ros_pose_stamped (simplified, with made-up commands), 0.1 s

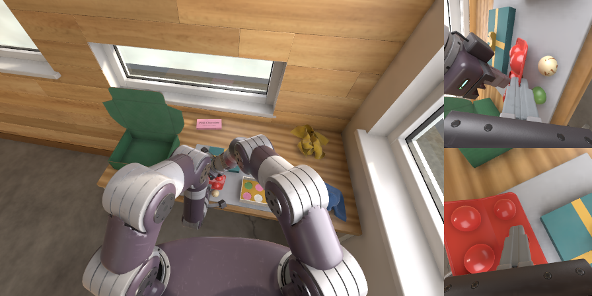R 510 95 49, 23 49 -84, 91 -42 0, 0. L 420 75 74, 80 -14 -58, -57 11 -82, 2. Base. Camera 17 2 895, 61 2 -80, 3 -100 0
right_pose: {position: {x: 0.5096, y: 0.0952, z: 0.0495}, orientation: {x: -0.808, y: -0.517, z: -0.238, w: 0.151}}
right_gripper: {position: 0.0000}
left_pose: {position: {x: 0.4195, y: 0.0750, z: 0.0736}, orientation: {x: -0.570, y: 0.682, z: -0.350, w: 0.296}}
left_gripper: {position: 0.0022}
base: {forward: 0.0000, left: 0.0000, turn_left: 0.000}

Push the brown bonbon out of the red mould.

right_pose: {position: {x: 0.5106, y: 0.0949, z: 0.0497}, orientation: {x: -0.809, y: -0.518, z: -0.235, w: 0.150}}
left_pose: {position: {x: 0.4200, y: 0.0749, z: 0.0757}, orientation: {x: -0.570, y: 0.678, z: -0.355, w: 0.299}}
left_gripper: {position: 0.0001}
base: {forward: -0.0001, left: 0.0001, turn_left: 0.000}
